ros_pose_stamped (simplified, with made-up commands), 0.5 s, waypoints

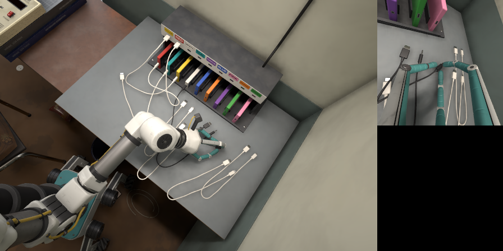R 419 -567 17, 30 -66 -69, -78 -59 23, 19, tips 0 -16 200, 14 8 199, -13 10 199. Base. Camera 180 -464 841, 32 3 -95, 33 -94 8
pose: {position: {x: 0.4187, y: -0.5667, z: 0.0171}, orientation: {x: 0.841, y: -0.369, z: 0.294, w: 0.264}}
gripper: {position: 0.0190}
thumb: {thumb_x: 0.0000, thumb_y: -0.0157, thumb_z: 0.1998}
index: {index_x: 0.0138, index_y: 0.0076, index_z: 0.1994}
middle: {middle_x: -0.0132, middle_y: 0.0096, middle_z: 0.1995}
base: {forward: 0.0000, left: 0.0000, turn_left: 0.000}

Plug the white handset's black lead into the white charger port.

pose: {position: {x: 0.4155, y: -0.5673, z: 0.0178}, orientation: {x: 0.826, y: -0.398, z: 0.348, w: 0.195}}
gripper: {position: 0.0032}
thumb: {thumb_x: 0.0000, thumb_y: -0.0089, thumb_z: 0.1978}
index: {index_x: 0.0072, index_y: 0.0034, index_z: 0.1972}
middle: {middle_x: -0.0071, middle_y: 0.0046, middle_z: 0.1976}
